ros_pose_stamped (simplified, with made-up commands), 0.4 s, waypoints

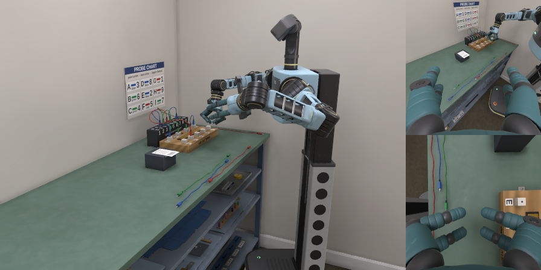R 412 -215 160, 18 35 -92, 90 -44 1, 21, tips 19 -18 109, 19 19 109, -19 18 109, -19 -19 109. L 361 461 392, 31 -86 -41, -94 -34 0, 112, tips 19 66 131, 19 -66 131, -19 -66 131, -19 66 131. Base. Camera 443 1759 685, 1 -96 -28, -100 -1 0
right_pose: {position: {x: 0.4121, y: -0.2147, z: 0.1595}, orientation: {x: -0.831, y: -0.520, z: -0.171, w: 0.103}}
right_gripper: {position: 0.0208}
right_thumb: {thumb_x: 0.0186, thumb_y: -0.0183, thumb_z: 0.1092}
right_index: {index_x: 0.0186, index_y: 0.0187, index_z: 0.1089}
right_middle: {middle_x: -0.0186, middle_y: 0.0183, middle_z: 0.1092}
right_ring: {ring_x: -0.0186, ring_y: -0.0185, ring_z: 0.1089}
left_pose: {position: {x: 0.3613, y: 0.4610, z: 0.3917}, orientation: {x: 0.686, y: -0.482, z: 0.447, w: 0.312}}
left_gripper: {position: 0.1117}
left_thumb: {thumb_x: 0.0186, thumb_y: 0.0660, thumb_z: 0.1311}
left_index: {index_x: 0.0186, index_y: -0.0661, index_z: 0.1311}
left_middle: {middle_x: -0.0186, middle_y: -0.0661, middle_z: 0.1311}
left_ring: {ring_x: -0.0186, ring_y: 0.0661, ring_z: 0.1310}
base: {forward: 0.0000, left: 0.0000, turn_left: 0.000}

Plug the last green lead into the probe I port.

right_pose: {position: {x: 0.3130, y: -0.1595, z: 0.0585}, orientation: {x: -0.843, y: -0.538, z: -0.003, w: -0.003}}
right_gripper: {position: 0.0207}
right_thumb: {thumb_x: 0.0186, thumb_y: -0.0189, thumb_z: 0.1093}
right_index: {index_x: 0.0186, index_y: 0.0186, index_z: 0.1088}
left_pose: {position: {x: 0.3616, y: 0.4615, z: 0.3916}, orientation: {x: 0.686, y: -0.481, z: 0.448, w: 0.312}}
left_thumb: {thumb_x: 0.0186, thumb_y: 0.0661, thumb_z: 0.1310}
base: {forward: 0.0000, left: -0.0001, turn_left: 0.000}
